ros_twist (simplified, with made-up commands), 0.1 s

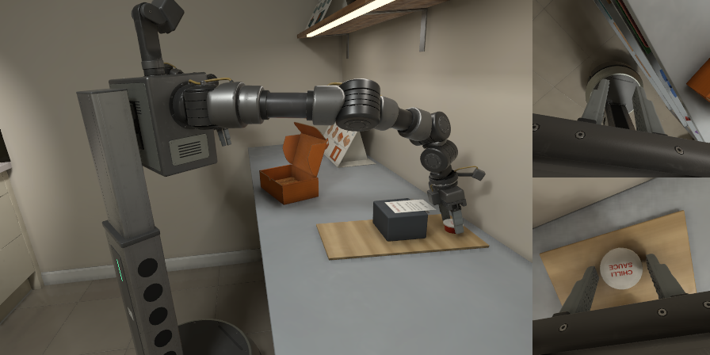R 565 -693 32, 19 -17 -97, -66 -75 0, 63. L 458 300 162, 6 -21 -97, 9 -97 22, 32. Base. Camera -358 -1041 490, 58 75 -31, 77 -63 -8

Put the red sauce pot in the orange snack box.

right_twist: {linear: {x: 0.000, y: 0.000, z: 0.000}, angular: {x: 0.00, y: 0.00, z: 0.00}}
right_gripper: {position: 0.060}
left_twist: {linear: {x: 0.000, y: 0.000, z: 0.000}, angular: {x: 0.00, y: 0.00, z: 0.00}}
left_gripper: {position: 0.032}
cmd_vel: {linear: {x: 0.000, y: 0.000}, angular: {z: 0.00}}
